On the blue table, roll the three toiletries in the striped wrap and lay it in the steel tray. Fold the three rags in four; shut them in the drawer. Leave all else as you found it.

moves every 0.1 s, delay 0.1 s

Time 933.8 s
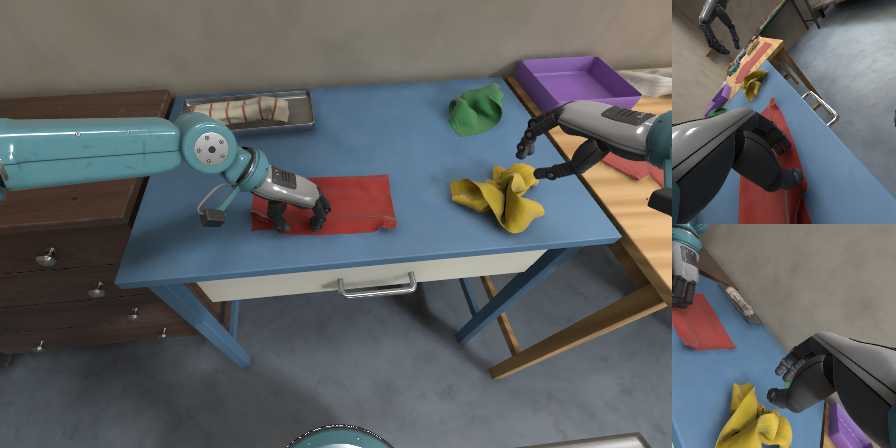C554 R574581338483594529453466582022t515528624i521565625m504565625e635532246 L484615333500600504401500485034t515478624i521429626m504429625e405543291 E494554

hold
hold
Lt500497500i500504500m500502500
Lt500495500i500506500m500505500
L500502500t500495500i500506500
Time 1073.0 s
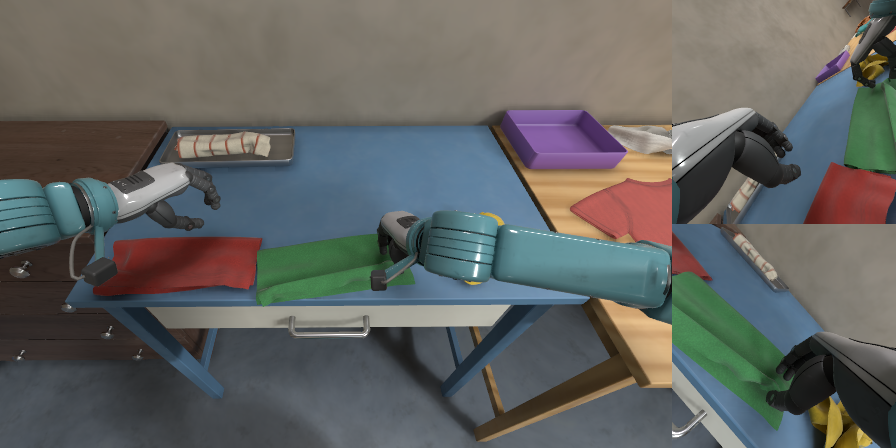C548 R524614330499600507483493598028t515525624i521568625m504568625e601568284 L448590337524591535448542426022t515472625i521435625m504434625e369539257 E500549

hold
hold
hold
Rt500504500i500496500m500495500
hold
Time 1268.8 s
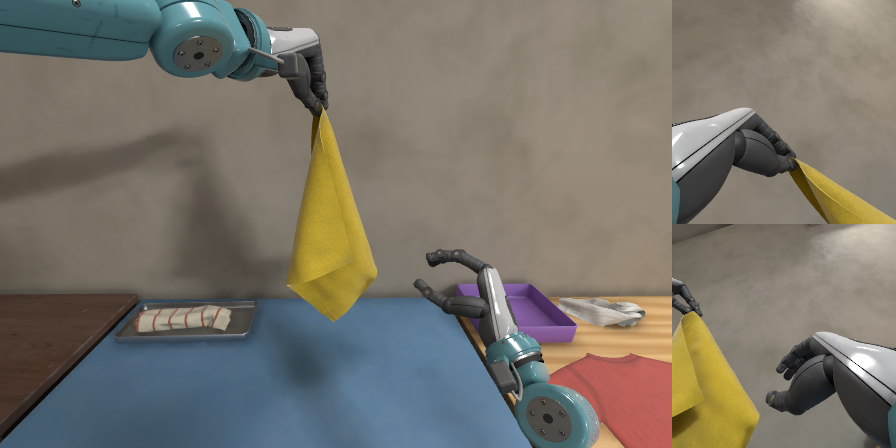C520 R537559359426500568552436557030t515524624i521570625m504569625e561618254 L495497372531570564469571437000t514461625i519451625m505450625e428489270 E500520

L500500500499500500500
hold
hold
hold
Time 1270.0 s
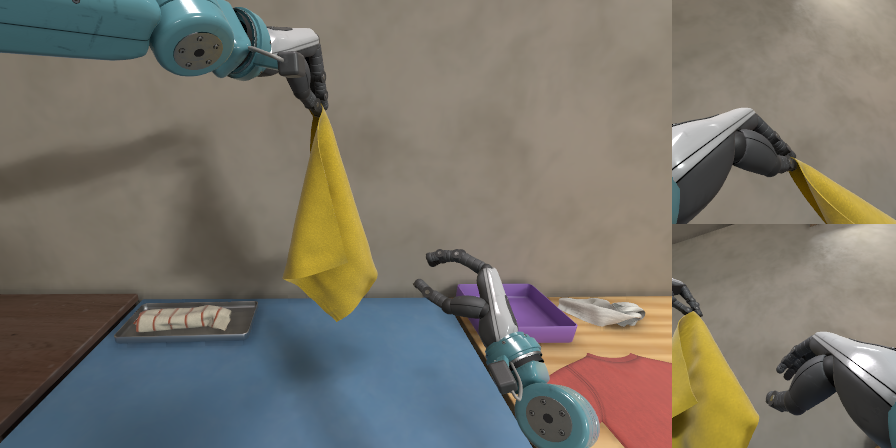C520 R537559359426500568552436557030t515524624i521570625m504569625e561618254 L495497372531571563469571436000t514461625i519451625m505450625e428489270 E500520

hold
hold
hold
hold
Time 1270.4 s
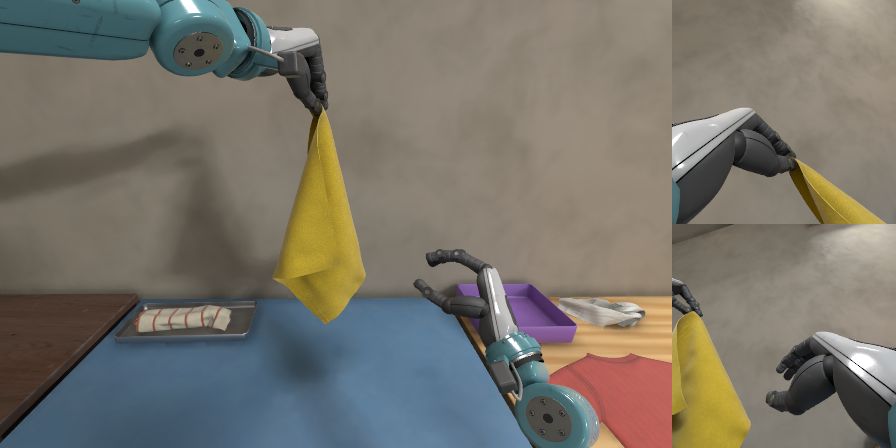C520 R537559359426500568552436557030t515524624i521570625m504569625e561618254 L495497372531571563469571436000t514461625i519451625m505450625e428489270 E500520

hold
hold
hold
hold
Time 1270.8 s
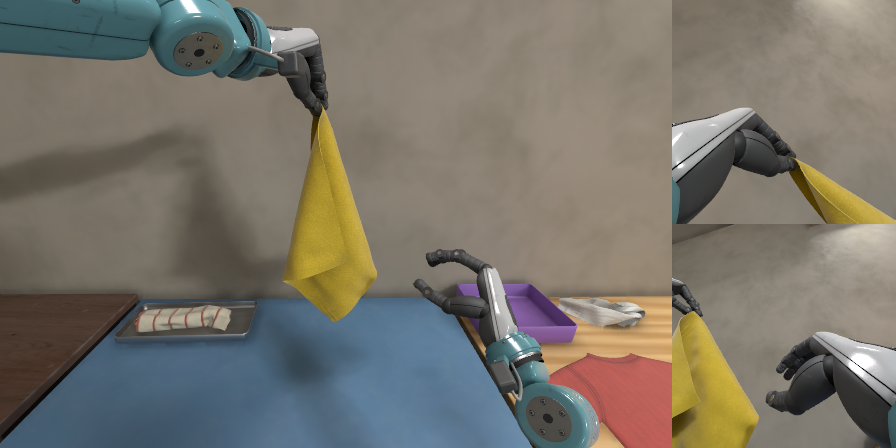C520 R537559359426500568552436557030t515524624i521570625m504569625e561618254 L495497372531571563469571436000t514461625i519451625m505450625e428489270 E500520

hold
hold
hold
hold
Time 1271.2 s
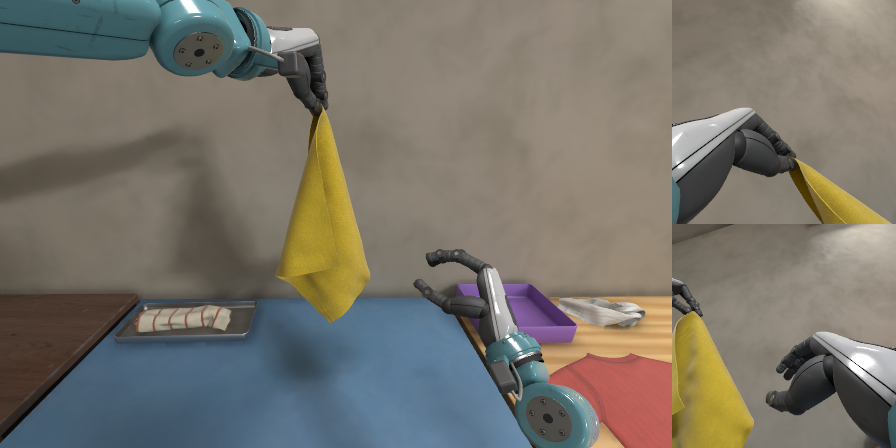C520 R537559359426500568552436557030t515524624i521570625m504569625e561618254 L495497372531571563469571436000t514461625i519451625m505450625e428489270 E500520

hold
hold
hold
hold
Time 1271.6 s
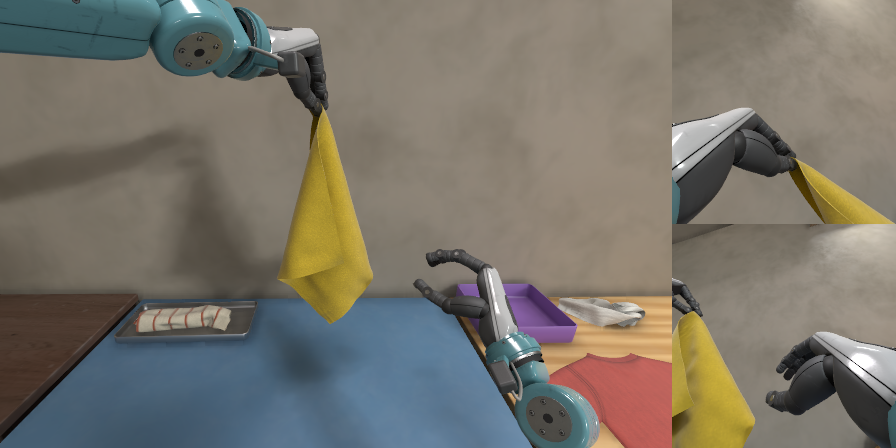C520 R537559359426500568552436557030t515524624i521570625m504569625e561618254 L495497372531571563469571436000t514461625i519451625m505450625e428489270 E500520

hold
hold
hold
hold
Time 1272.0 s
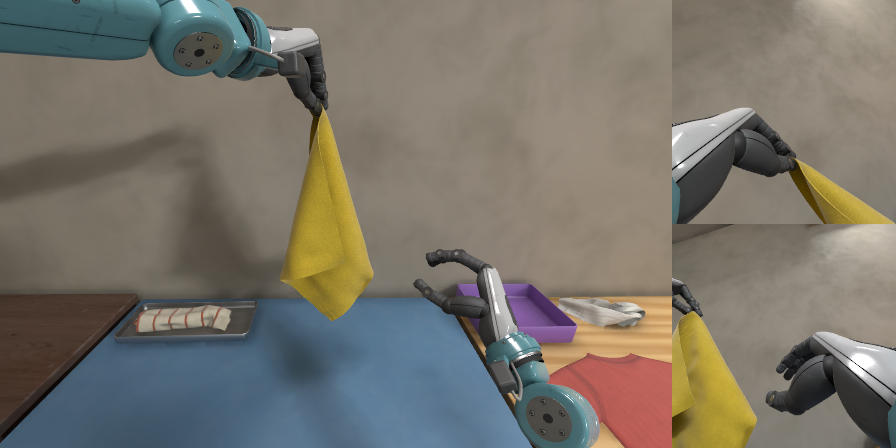C520 R537559359426500568552436557030t515524624i521570625m504569625e561618254 L495497372531571563469571436000t514461625i519451625m505450625e428489270 E500520

hold
hold
hold
hold
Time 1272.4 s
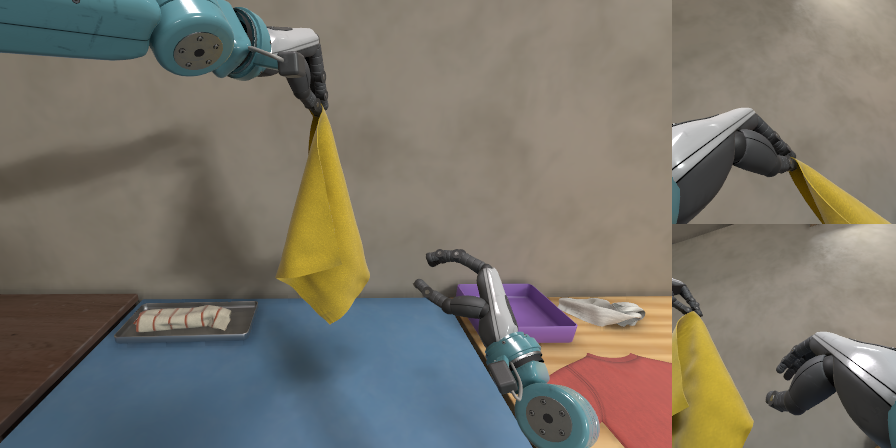C520 R537559359426500568552436557030t515524624i521570625m504569625e561618254 L495497372531571563469571436000t514461625i519451625m505450625e428489270 E500520

hold
hold
hold
hold
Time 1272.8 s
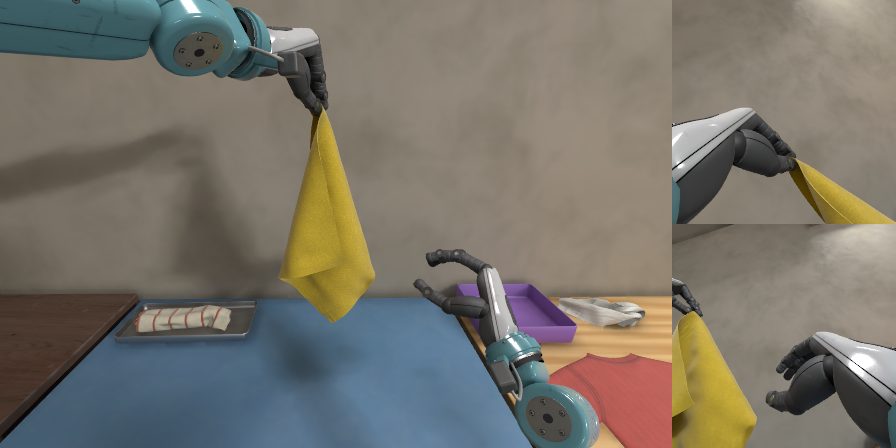C520 R537559359426500568552436557030t515524624i521570625m504569625e561618254 L495497372531571563469571436000t514461625i519451625m505450625e428489270 E500520

hold
hold
hold
hold
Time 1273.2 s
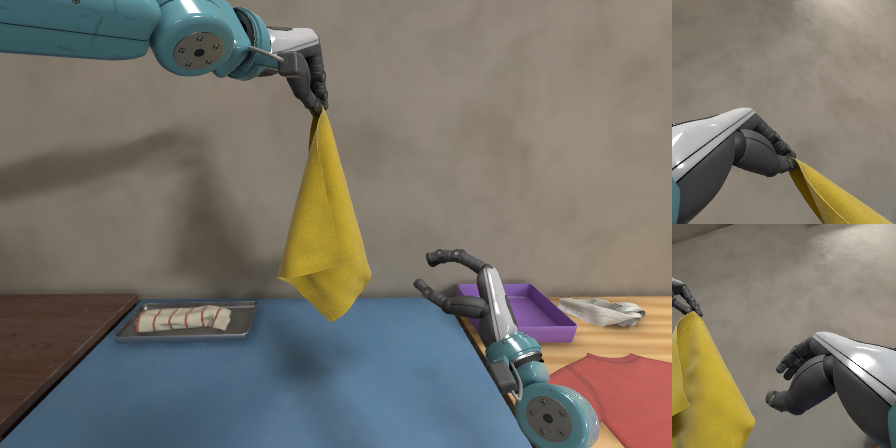C520 R537559359426500568552436557030t515524624i521570625m504569625e561618254 L495497372531571563469571436000t514461625i519451625m505450625e428489270 E500520

hold
hold
hold
hold
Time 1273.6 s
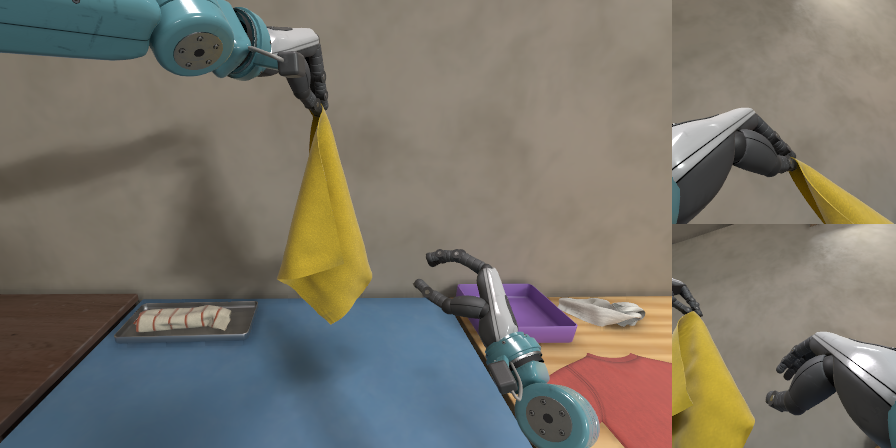C520 R537559359426500568552436557030t515524624i521570625m504569625e561618254 L495497372531571563469571436000t514461625i519451625m505450625e428489270 E500520

hold
hold
hold
hold
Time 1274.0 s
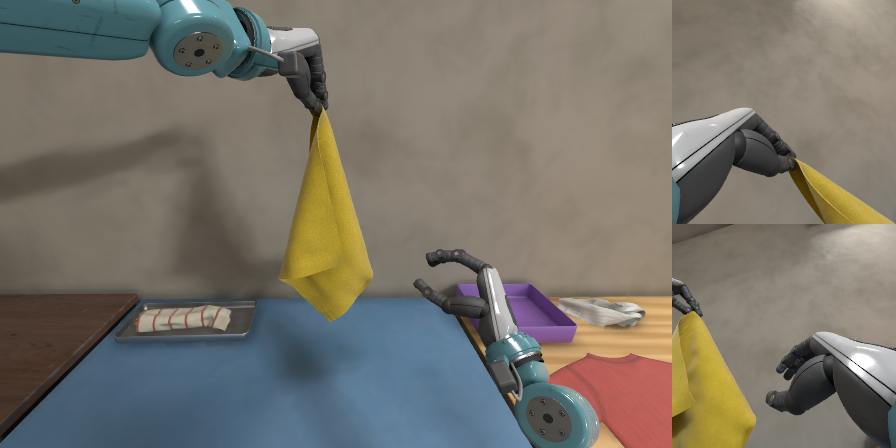C520 R537559359426500568552436557030t515524624i521570625m504569625e561618254 L495497372531571563469571436000t514461625i519451625m505450625e428489270 E500520

hold
hold
hold
hold
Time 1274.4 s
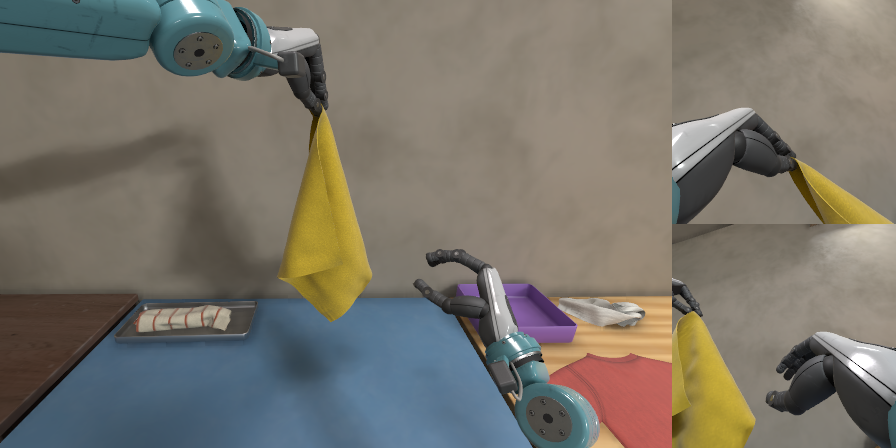C520 R537559359426500568552436557030t515524624i521570625m504569625e561618254 L495497372531571563469571436000t514461625i519451625m505450625e428489270 E500520

hold
hold
hold
hold
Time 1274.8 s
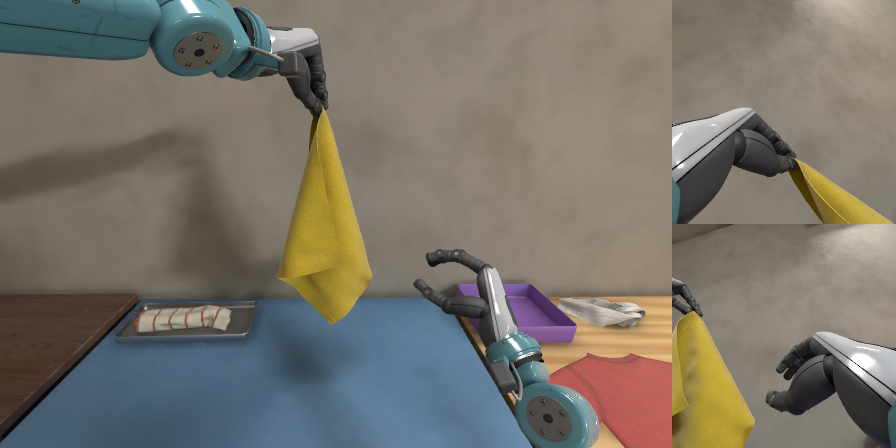C520 R537559359426500568552436557030t515524624i521570625m504569625e561618254 L495497372531571563469571436000t514461625i519451625m505450625e428489270 E500520

hold
hold
hold
hold
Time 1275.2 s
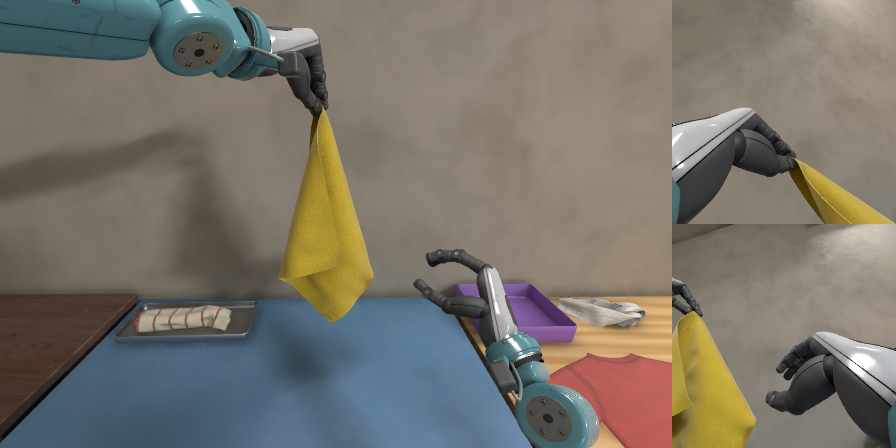C520 R537559359426500568552436557030t515524624i521570625m504569625e561618254 L495497372531571563469571436000t514461625i519451625m505450625e428489270 E500520

hold
hold
hold
hold
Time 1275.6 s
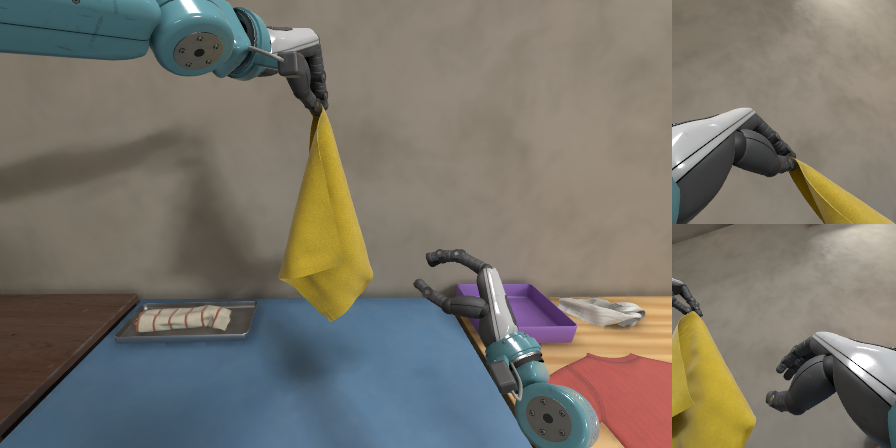C520 R537559359426500568552436557030t515524624i521570625m504569625e561618254 L495497372531571563469571436000t514461625i519451625m505450625e428489270 E500520

hold
hold
hold
hold
R497499499498497501500t500501500i500499500m500499500e502499502
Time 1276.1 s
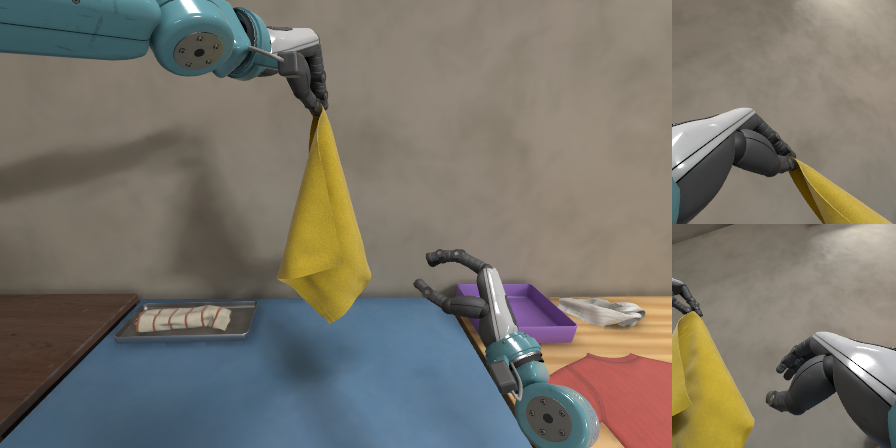C520 R537559359426500568552436557030t515524624i521570625m504569625e561618254 L495497372531571563469571436000t514461625i519451625m505450625e428489270 E500520

R493497499495495503500e500498504
R489496500492493504500e498497507
R486495500490491505500e499495510
R485495500489490506500e503494511
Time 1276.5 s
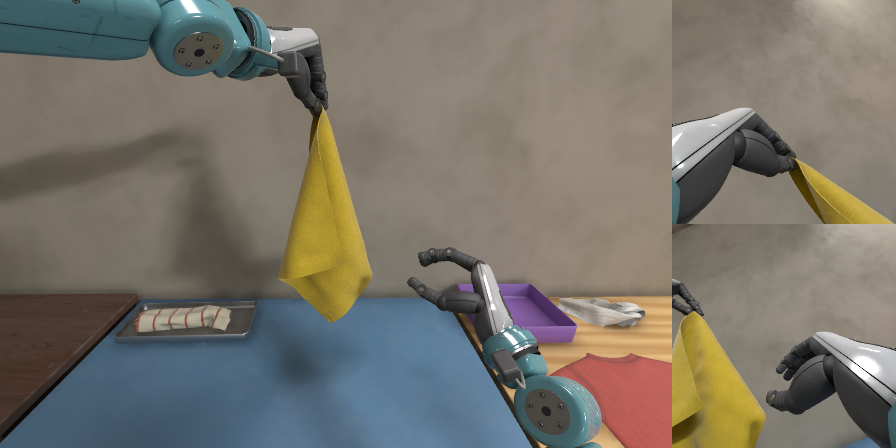C520 R533558358421502561550443566028t515525624i521569625m504568625e561617256 L495497372531571563469571436000t514461625i519451625m505450625e428489270 E500520

R485495500489490506500e506494512
R484495500489489506500e508493513
R484495500489489506500e510492513
R485495500489490506500e512491513
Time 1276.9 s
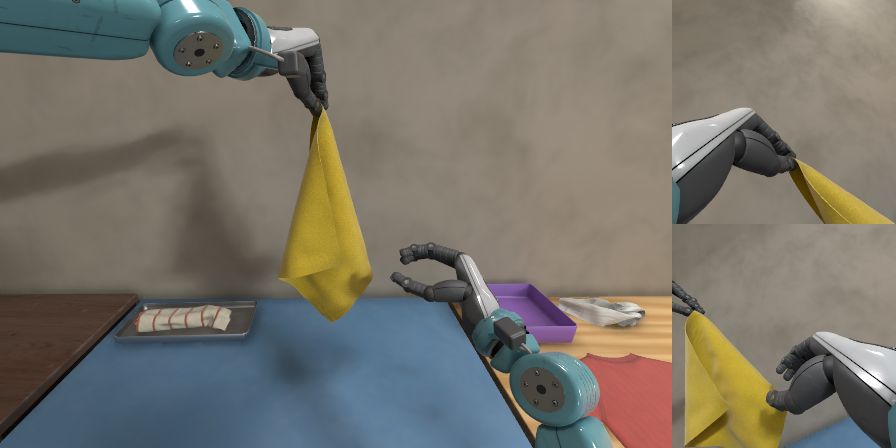C520 R526556358412503548543460581028t515525624i521569625m504568625e563614261 L495497372531571563469571436000t514461625i519451625m505450625e428489270 E500520

R485495500488490506500e513490514
R484496501488489506500e513489514
R484496501489490506500e513488514
R484496500491492505500e511489512
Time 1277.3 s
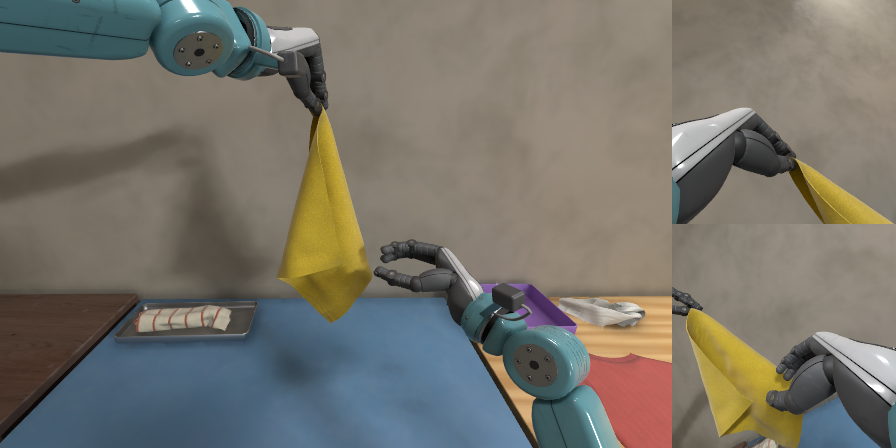C520 R519554357406502533532478592028t515525624i521569625m504568625e568610267 L495497372531571563469571436000t514461625i519451625m505450625e428489270 E500520

R484497500492494504500e508491510
R483498501493497502500e504492509
R483499501495499501500e501494507
R483499501496500501500e500494507
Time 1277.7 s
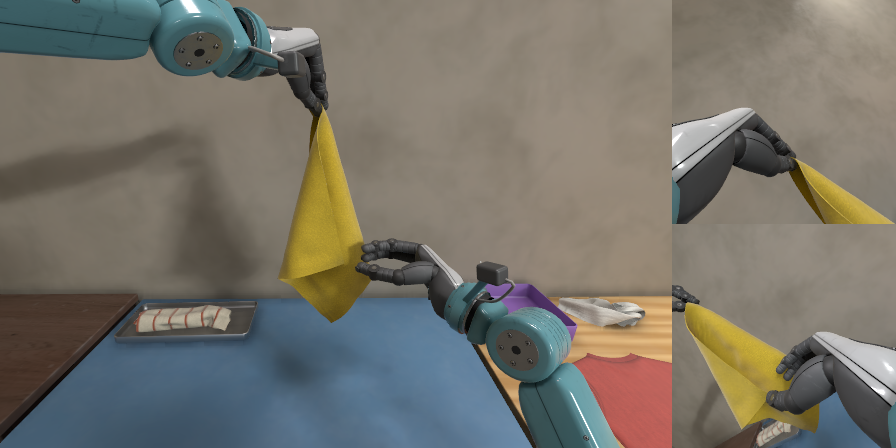C520 R512553358404500526526490596028t515525624i521569625m504568625e572606271 L495497372531571563469571436000t514461625i519451625m505450625e428489270 E500520

R483499501496500501500e499494507
R483499501496500501500e499494507
R483499500495500501500e498494507
R486499500496500501500e499494506
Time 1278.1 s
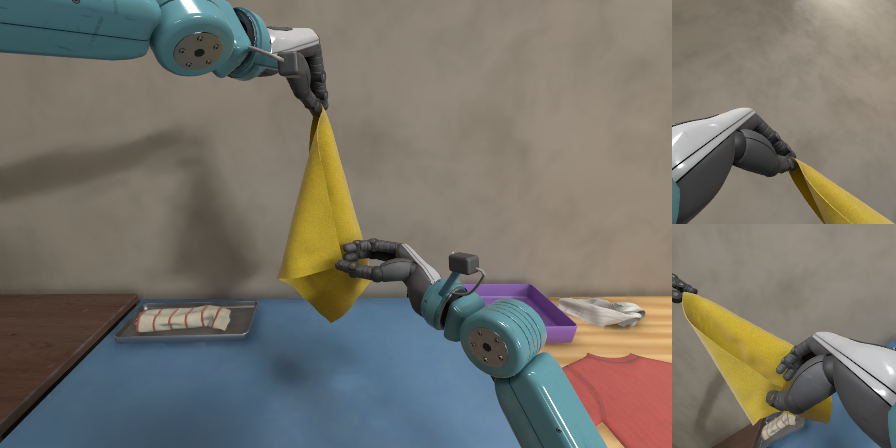C520 R505553358404500526526497596028t515525624i521569625m504568625e571603274 L495497372531571563469571436000t514461625i519451625m505450625e428489270 E500520

R490499500498500501500e499496505
R495500501e500498502
Re500499501
R500500500500500500500
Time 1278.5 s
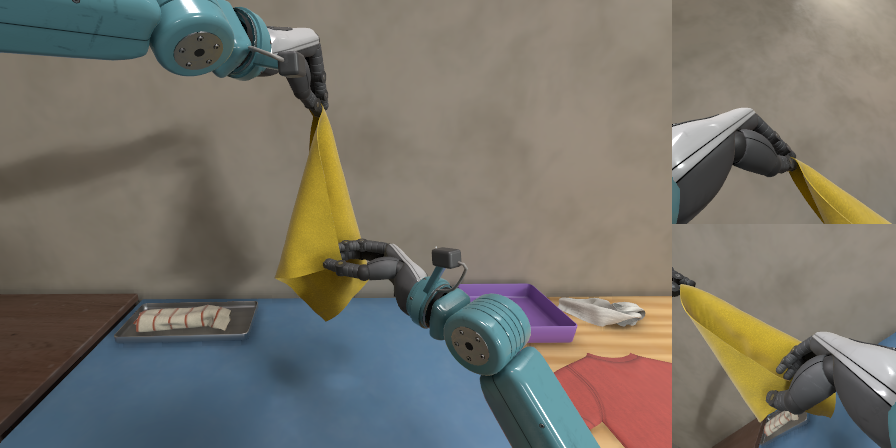C520 R501552358404500526526500596028t515525624i521569625m504568625e571602276 L495497372531571563469571436000t514461625i519451625m505450625e428489270 E500520

R500500499
hold
hold
R500500500
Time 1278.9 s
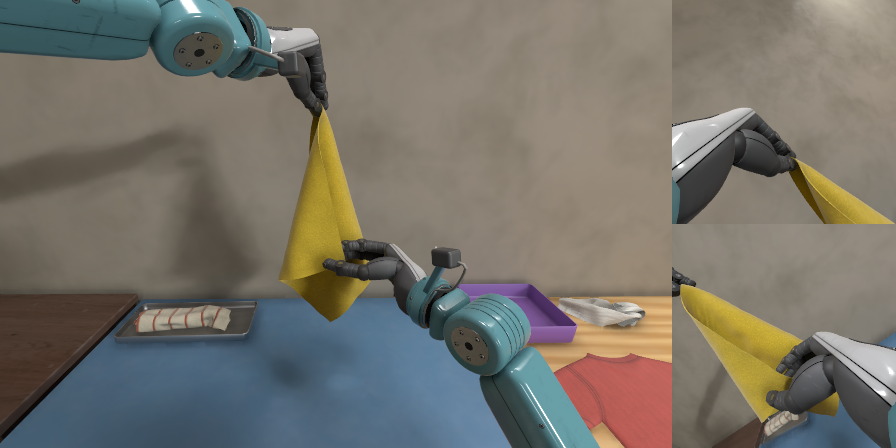C520 R501552358404500526526500596028t515525624i521569625m504568625e571602276 L495497372531571563469571436000t514461625i519451625m505450625e428489270 E500520

hold
hold
hold
hold
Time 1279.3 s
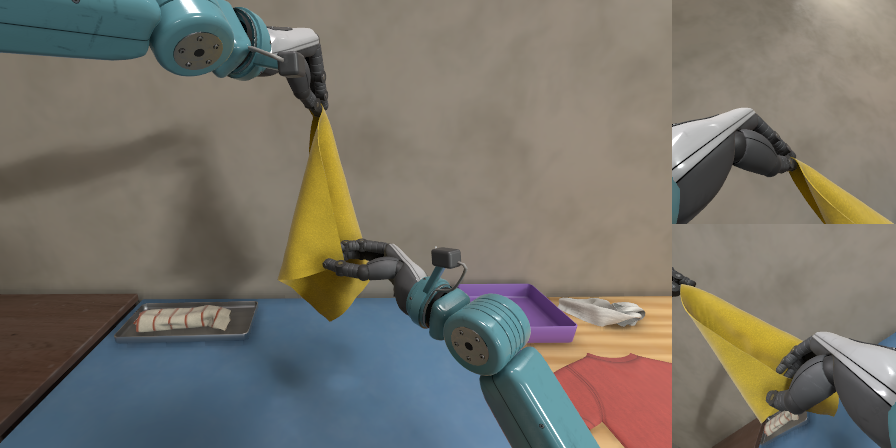C520 R501552358404500526526500596028t515525624i521569625m504568625e571602276 L495497372531571563469571436000t514461625i519451625m505450625e428489270 E500520

hold
hold
hold
hold
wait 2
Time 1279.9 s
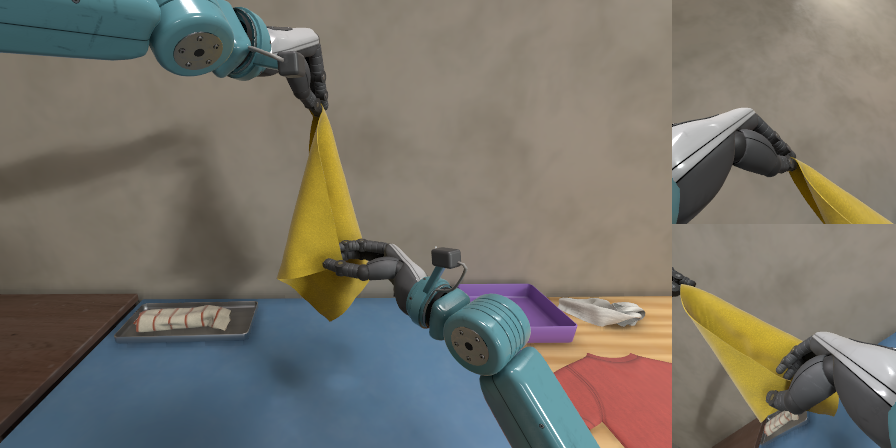C520 R501552358404500526526500596028t515525624i521569625m504568625e571602276 L495497372531571563469571436000t514461625i519451625m505450625e428489270 E500520

hold
hold
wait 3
Rt500503500i500496500m500497500
Rt500505500i500495500m500495500
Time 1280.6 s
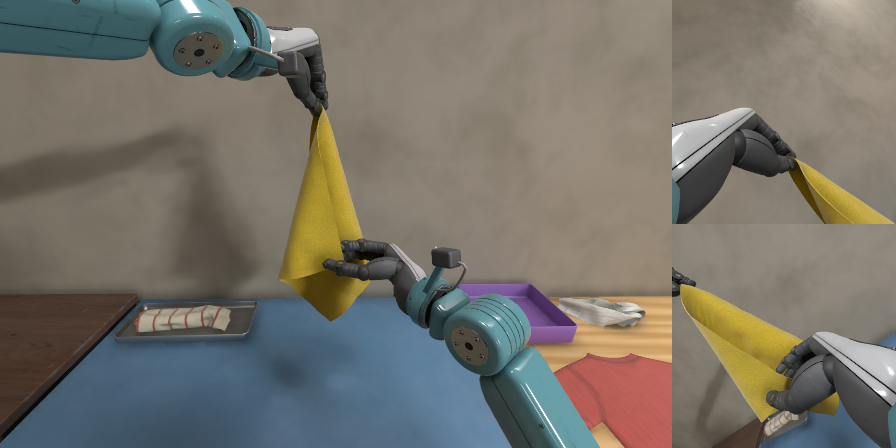C520 R501552358404500526526500596028t515525624i521568625m504568625e571602276 L495497372531571563469571436000t514461625i519451625m505450625e428489270 E500520

Ri500495500m500495500
Rt500504500i500495500m500495500
Rt500504500i500495500m500495500
Rt500504500i500494500m500495500
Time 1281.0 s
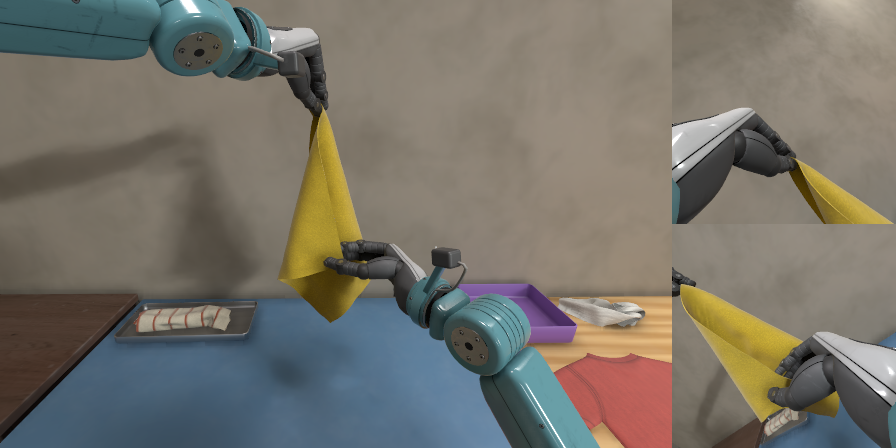C520 R501552358404500526526500596016t515531624i521562626m504562625e571602276 L495497372531571563469571436000t514461625i519451625m505450625e428489270 E500520

Rt500504500i500494500m500495500
Rt500504500i500494500m500495500
Rt500504500i500494500m500495500
Rt500504500i500495500m500495500
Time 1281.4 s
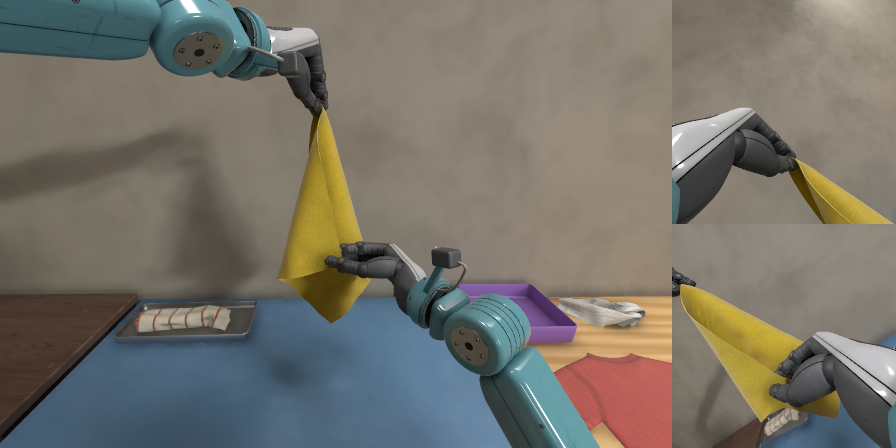C520 R501552358404500526526500596004t515536624i521555626m504556625e571602276 L495497372531571563469571436000t514461625i519451625m505450625e428489270 E500520

Rt500504500i500495499m500495500
Rt500504500i500494498m500494500
Rt500505500m500495500
Rt500507500
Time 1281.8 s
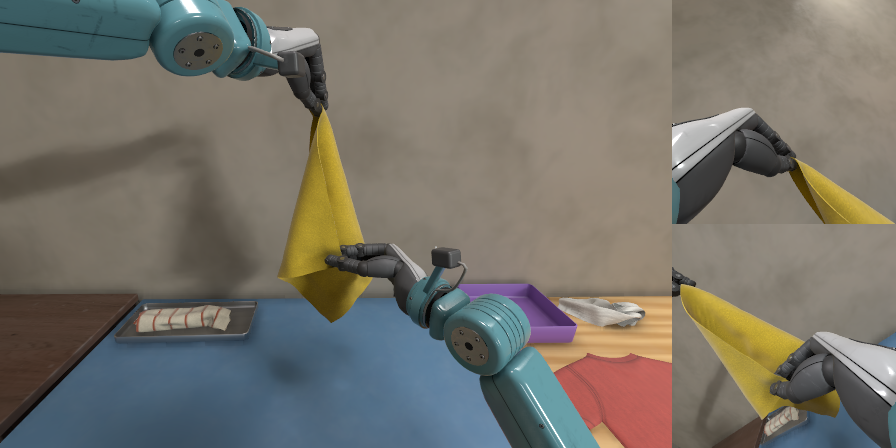C520 R501552358404500526526500596000t515538625i522551626m504549626e571602276 L495497372531571563469571436000t514461625i519451625m505450625e428489270 E500520

Rt500507498m500498499
Rt501513495i499491497m501495497
Rt502519492i498487495m501493496
Rt502520493i498487495
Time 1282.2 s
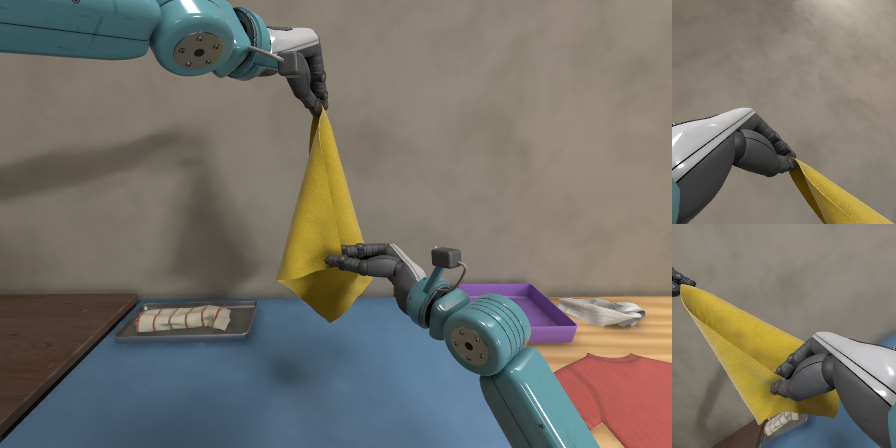C520 R501552358404500526526500596000t515539625i522550626m504548626e571602276 L495497372531571563469571436000t514461625i519451625m505450625e428489270 E500520

hold
Rt502519493
Rt502519493
Ri498488495
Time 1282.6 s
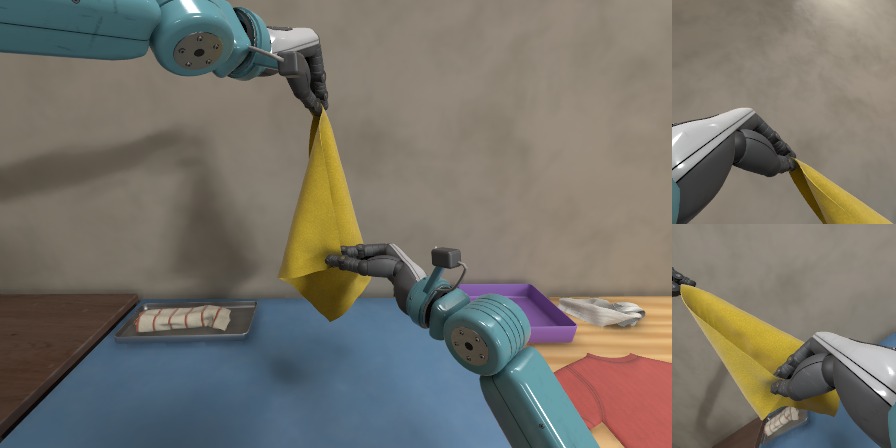C520 R501552358404500526526500596000t515539625i522550625m504548626e571602276 L495497372531571563469571436000t514461625i519451625m505450625e428489270 E500520

hold
hold
hold
hold
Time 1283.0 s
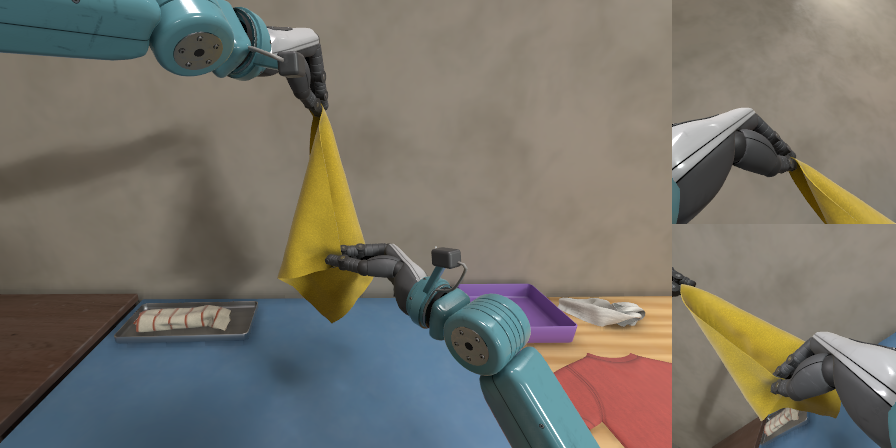C520 R501552358404500526526500596000t515540625i523549625m504548626e571602276 L495497372531571563469571436000t514461625i519451625m505450625e428489270 E500520

hold
hold
hold
hold
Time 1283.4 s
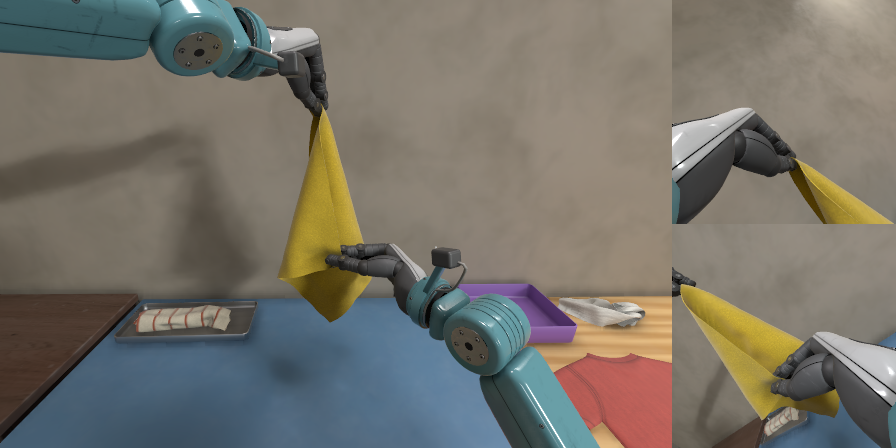C520 R501552358404500526526500596000t515540625i523549625m504548626e571602276 L495497372531571563469571436000t514461625i519451625m505450625e428489270 E500520

hold
hold
hold
hold
hold
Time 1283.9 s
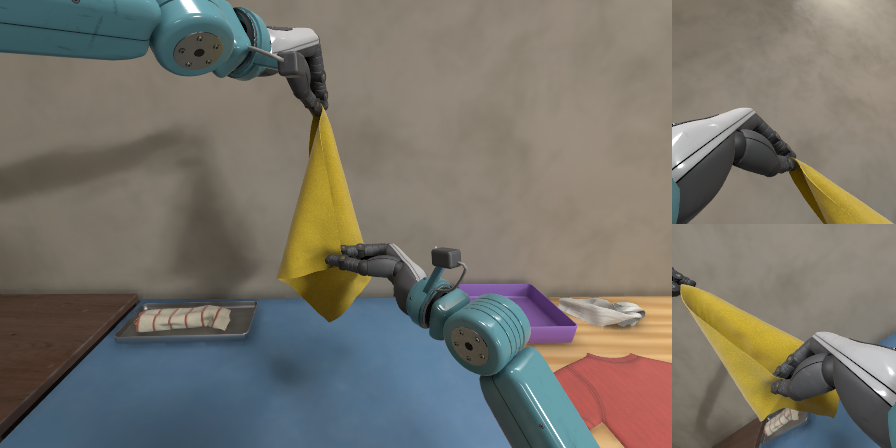C520 R501552358404500526526500596000t515540625i523549625m504548626e571602276 L495497372531571563469571436000t514461625i519451625m505450625e428489270 E500520

R503500498501502497500e505498501 L497503497500499500500
R506499496502504494500 L494506494499499501500e492499496
R509498494504505491500 L491510490498499501500e484502497
R511499493505507488500 L488513489498499501500e479503497
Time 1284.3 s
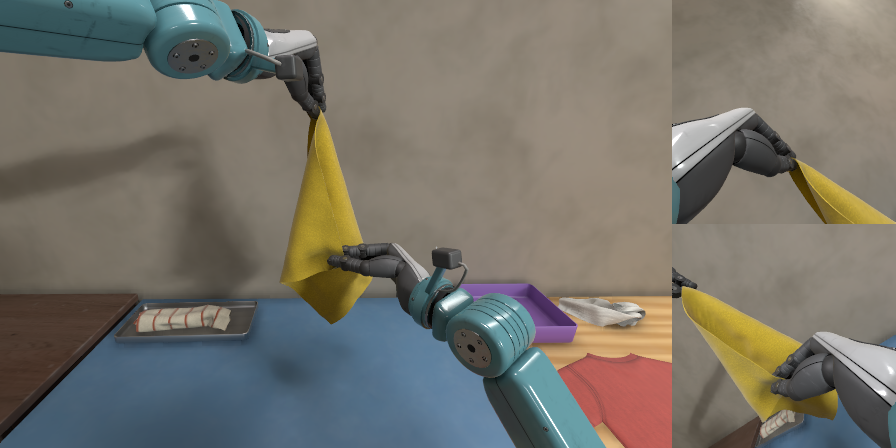C520 R502552357404504529529497596000t515540625i523549625m504548626e572601276 L494498371530571563470570436000t514461625i519451625m505450625e426488269 E500520

R512499491505508487500 L487514487498498501500e478504497
R512498490505508487500 L488514486497498501500e477506498
R512499491506507486500 L487515487497499501500e477508499
R512498492506507486500 L487515487497499501500e477510499
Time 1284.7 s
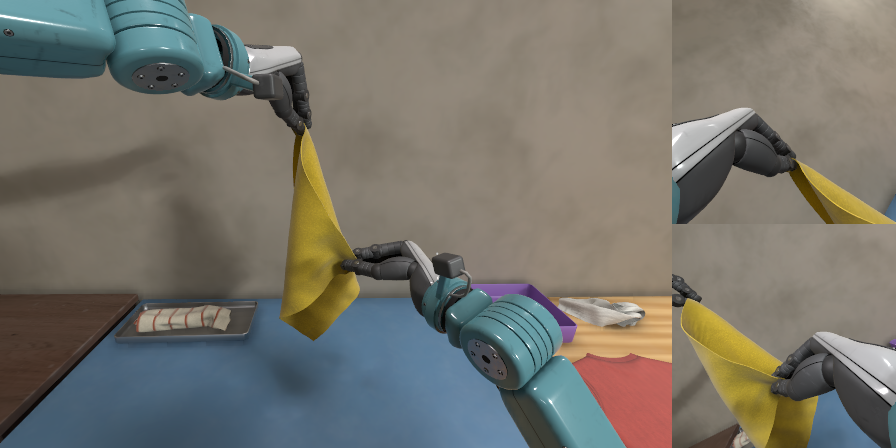C520 R507552354410518540538485591000t515540625i523549625m504548626e576601276 L488504366528574562470568433000t514461625i519451625m505450625e417490268 E500520

R512499492505508487500e511496501 L488515487498499501500e478511499
R511499491505507487500 L488514487498498501500e479511499
R510499492506504487500 L490514488497498501500e482512501
R508500493507502486500 L492515490497499501500e484513503
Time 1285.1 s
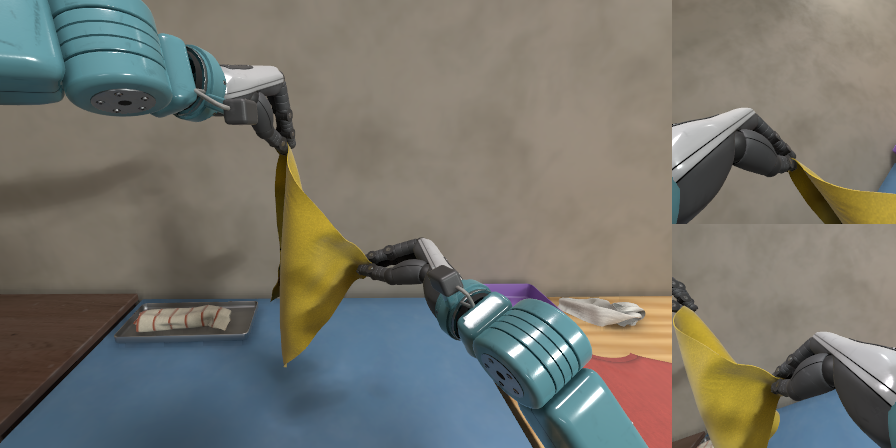C520 R513552351420531551543469585000t514540625i523549625m504548626e581599276 L483510360526576560471565430000t514461625i519451625m505450625e407495268 E500520

R507500495507500486500 L494514492498499501500e487513504
R506499494508498486500 L495514492498498501500e489512505
R505500494507497486500 L496514492497498501500e490512505
R505500494507496486500 L496513492
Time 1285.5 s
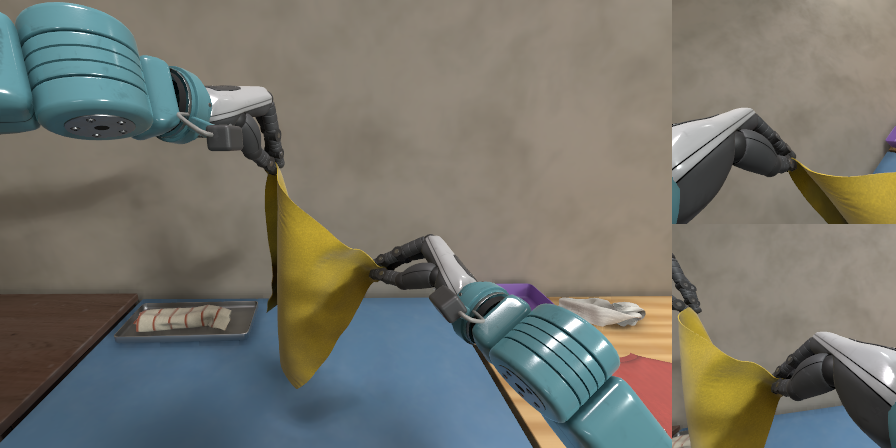C520 R516552348428541556535452580000t514540625i523549625m504548626e587596275 L480517356523578558472563427000t514461625i519451625m505450625e401500269 E500520

R506501495507497485500 L496514493498499501500
R506501495508497485500 L495514493498498501500
R506500494508497486500 L496514492497498501500
R505500494507497486500 L496514492
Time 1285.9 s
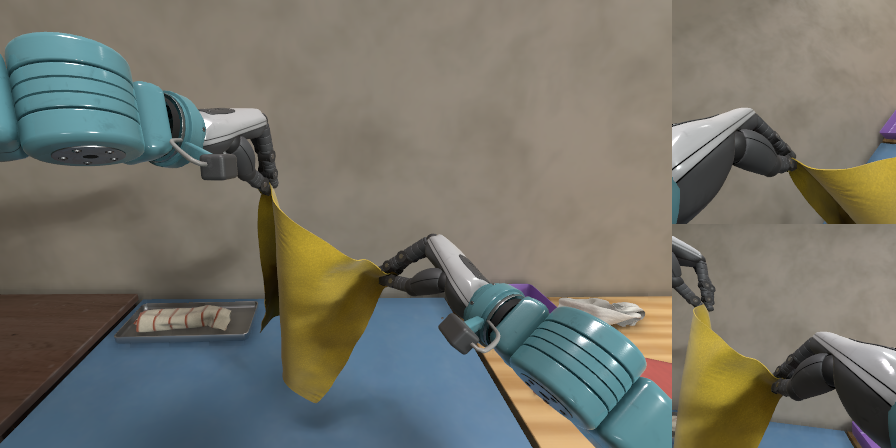C520 R519553346436550558519438576000t514541625i523549625m504548626e595592274 L478523353521580556472560425000t514461625i519451625m505450625e398503270 E500520

R505500494507497486500 L495513492498499501500
R505500495507497486500 L495513493497498501500
R505501494507497486500 L496513493
R506501494508497486500 L496514492498498501500
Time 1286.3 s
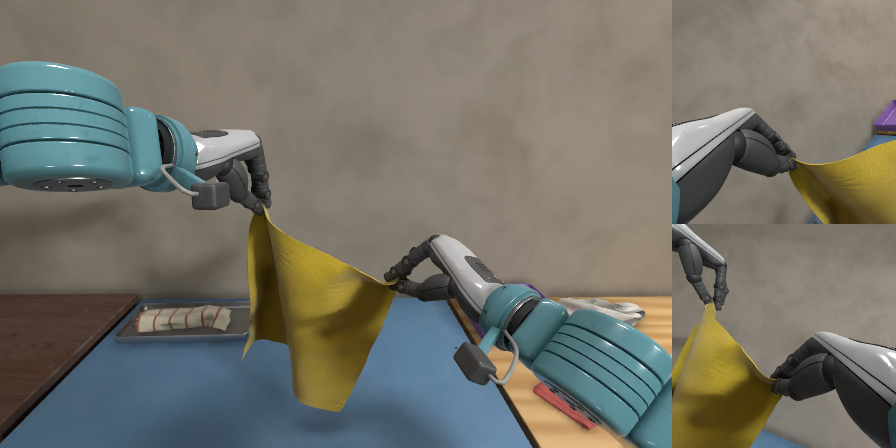C520 R522553344444556561502428569000t514541625i523549625m504548626e602587273 L476528350519582554473557422000t514461625i519451625m505450625e396505269 E500520

R505501494508497486500 L495514492498498501500e497501497
R505501494507497486500 L496513492498498501500e497500497
R505501494507497486500 L496513492497499500500e496502498
R505500495506498486500 L496514492497498500500e496503499
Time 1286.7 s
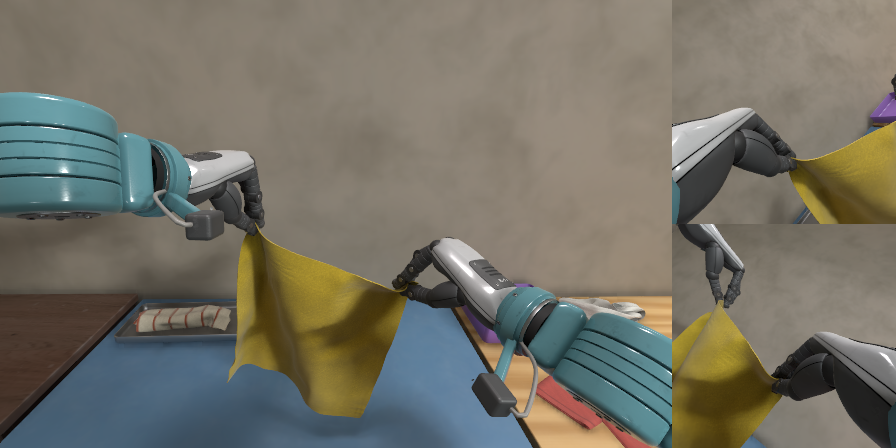C520 R524554341454560565484422560000t514541625i523549625m504548626e608582271 L474534346516583553475555420000t514461625i519451625m505450625e394506268 E500520

R504501495501501489500 L496516492498498501500e497503499
R503500494495505492500 L497517491498497501500
R502500494490508494500 L498518490498497501500
R502500494488509495500e490482518 L498519489497497501500
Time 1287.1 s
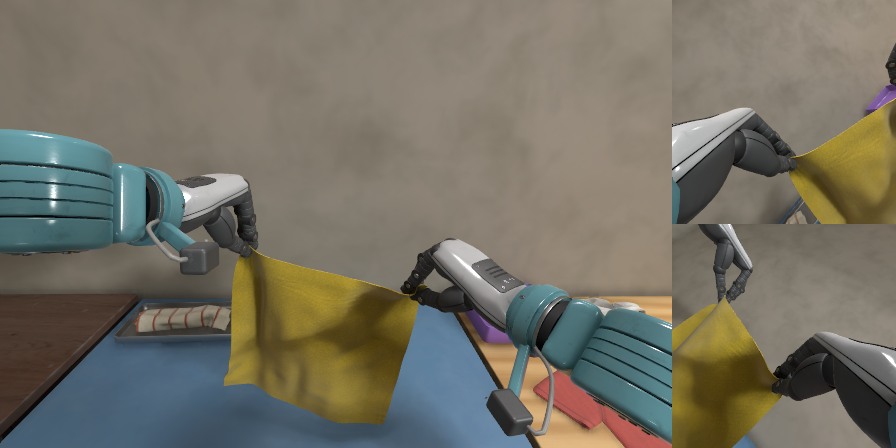C520 R526554339465566567472425559000t514541625i523549625m504548626e611577272 L472541343514585550477552418000t514461625i519451625m505450625e393507267 E500520

R502501495487509495500 L498519490497497500500
R502501495487509495500 L498519490498497500500
R501501494487510495500 L498519489498497501500
R501500495488510495500e485479518 L498518489498496501500
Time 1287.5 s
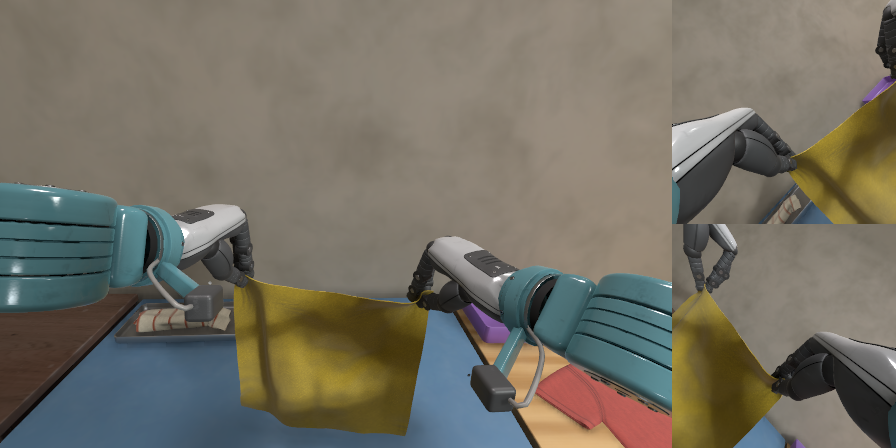C520 R528555336479579557476439575000t514541625i523549625m504548626e606570279 L471549338512587548480549415000t514461625i519451625m505450625e392509269 E500520

R501500496490508496500e488481514 L499514492498497500500
R502500497493506497500e491487509 L500511494498498500500
R501501498496503498500 L500506497
hold
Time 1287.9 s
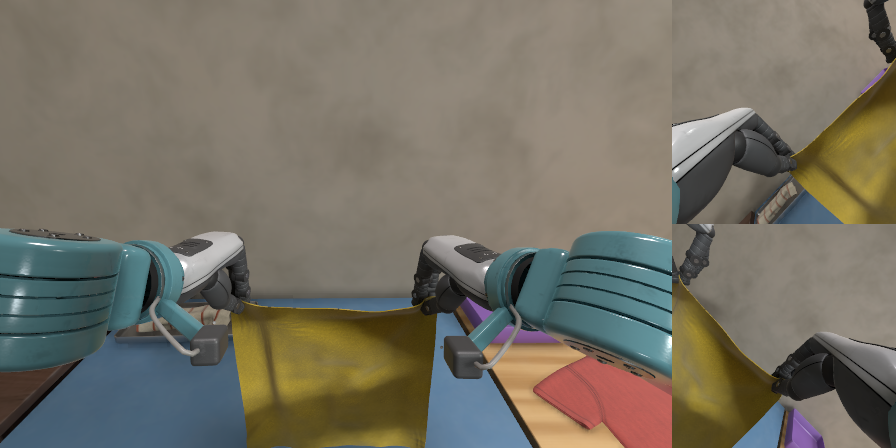C520 R529556334490588547482452586000t514541625i523549625m504548626e601563285 L471555335509588546484547413000t514461625i519451625m505450625e393510270 E500520

R500500500
hold
hold
hold
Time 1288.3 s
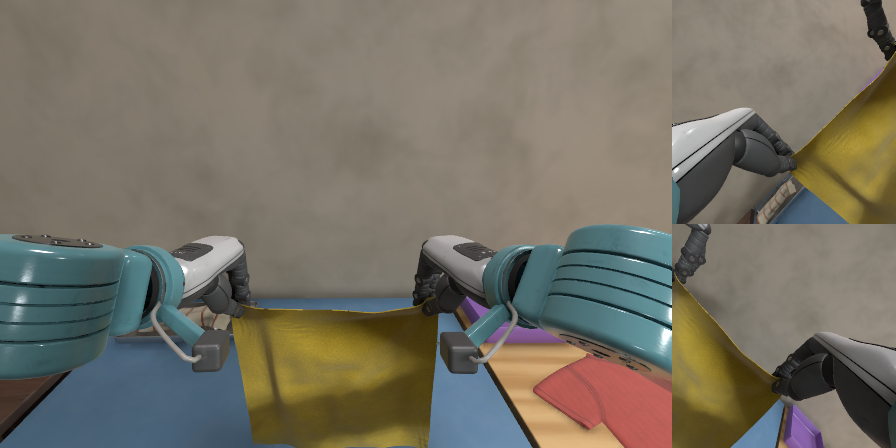C520 R529556334491588546483453587000t514541625i523549625m504548626e600563286 L471556334509588546484547413000t514461625i519451625m505450625e393510270 E500520

hold
E500503
E500521
E500550
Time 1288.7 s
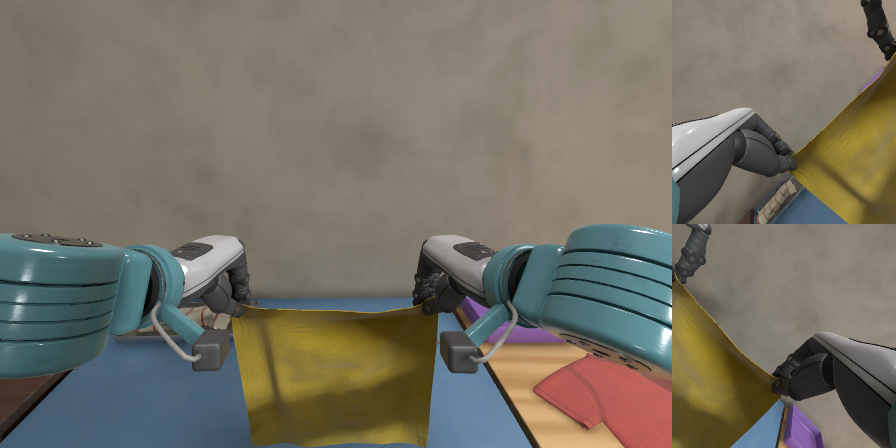C520 R529556334491588546483453587000t514541625i523549625m504548626e600563286 L471556334509588546484547413000t514461625i519451625m505450625e393510270 E500520

E500577
E500589
E500578
E500550
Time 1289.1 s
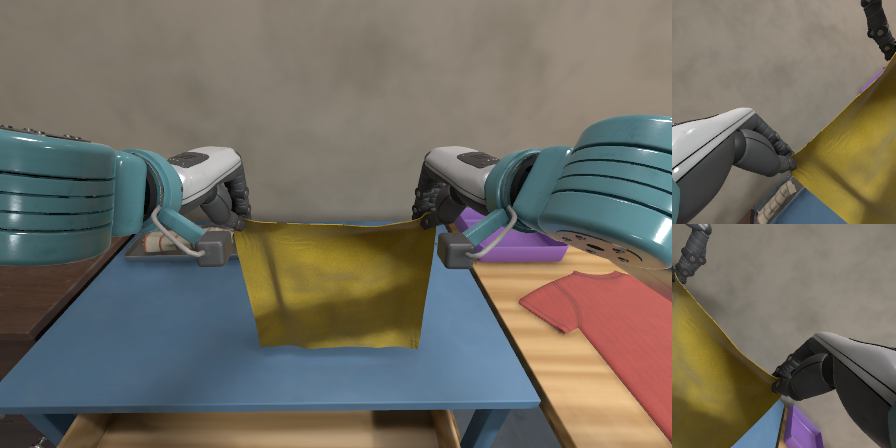C535 R529550336491588546482453587000t514541625i523549625m504548626e600557287 L470550336509588546484547413000t514461625i519451625m505450625e393504272 E500536

hold
hold
hold
hold
